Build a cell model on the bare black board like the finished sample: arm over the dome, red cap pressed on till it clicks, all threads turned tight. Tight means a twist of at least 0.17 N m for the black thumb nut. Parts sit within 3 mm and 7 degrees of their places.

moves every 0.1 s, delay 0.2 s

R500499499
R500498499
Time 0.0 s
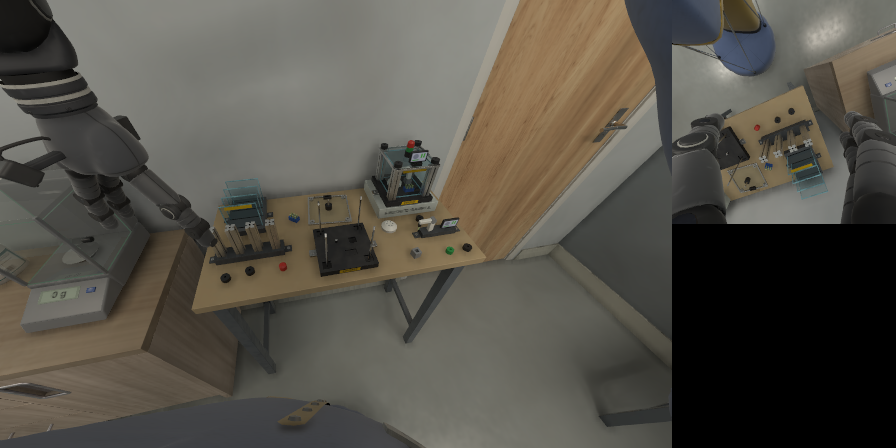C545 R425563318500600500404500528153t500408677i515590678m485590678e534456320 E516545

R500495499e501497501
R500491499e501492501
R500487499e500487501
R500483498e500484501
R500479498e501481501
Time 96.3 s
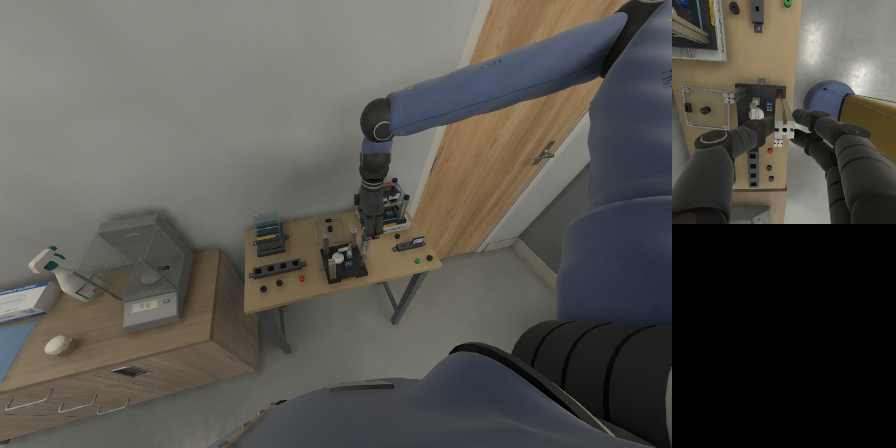C548 R523644375501600495524494403018t500479676i515520678m485518678e620517367 E486548

hold
hold
hold
hold
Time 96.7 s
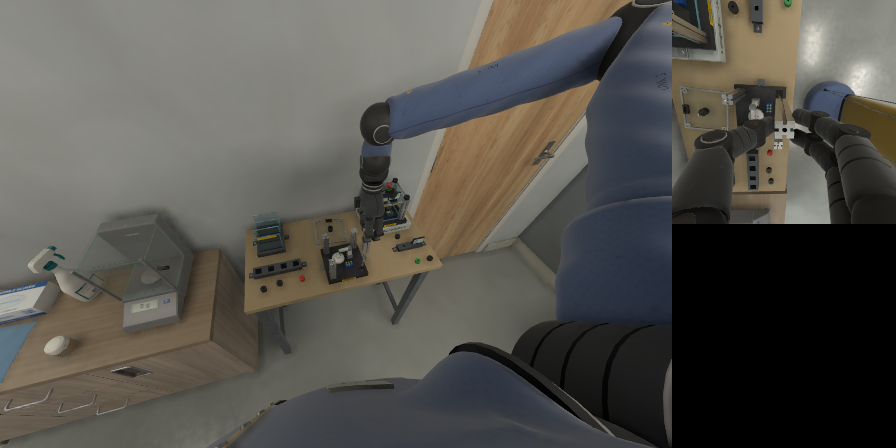C548 R524644375501600495524495403018t500479676i515520678m485518678e621517367 E486548

hold
hold
R499500498500502500500
R498502498501504501500
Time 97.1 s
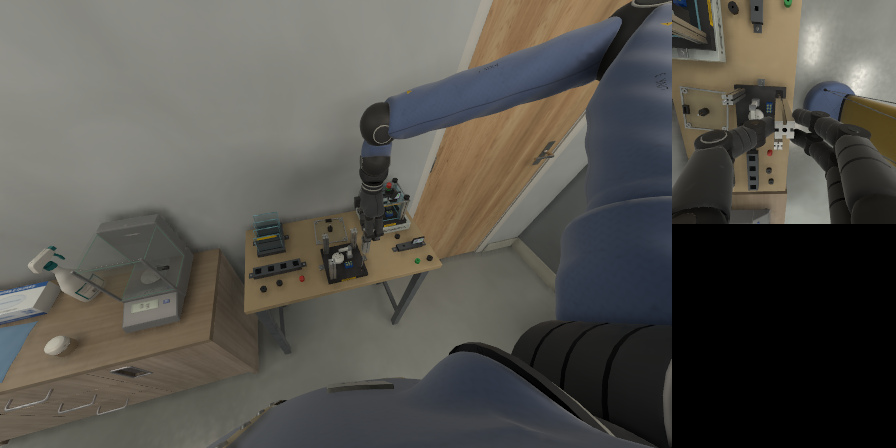C548 R523644375501600495524495403018t500479676i515520678m485518678e621517367 E486548

R498503499
R498503499500501501500
R499503498
R499502498
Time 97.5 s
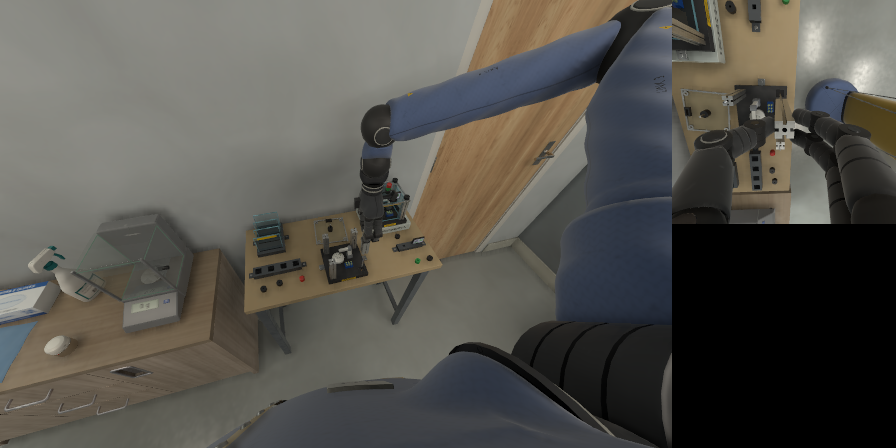C548 R523646375500600495521495402018t500479676i515520678m485518678e621519367 E486548

R499501499
hold
hold
hold
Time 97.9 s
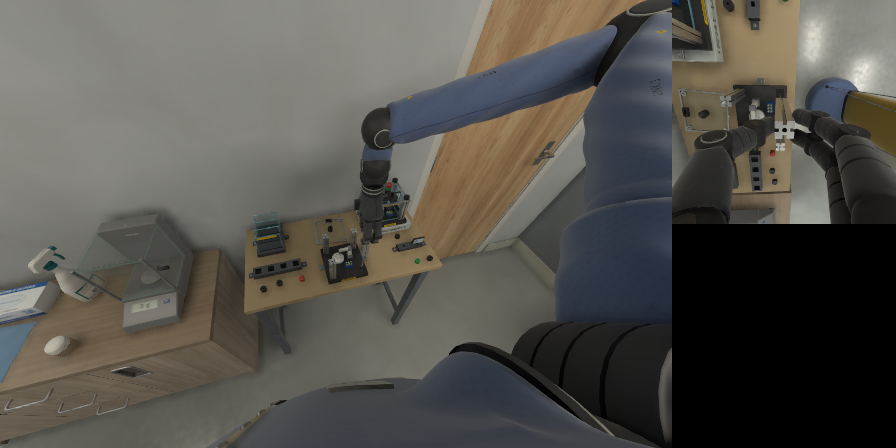C548 R523647375500600495520495402018t500479676i515520678m485518678e621519367 E486548

R499511498
R499525498e495517506
R499537499e494522508
R499542499e495526508
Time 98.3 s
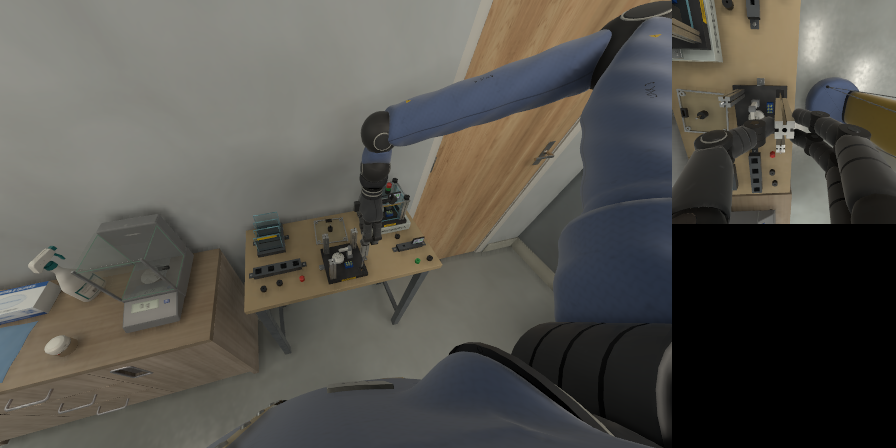C548 R523653375500600495520495402018t500479676i515520678m485518678e620523369 E486548

R500544498e497529507
R500541498i500491497e497528506
R500534497i500490497m500499500
R500525498e501526502
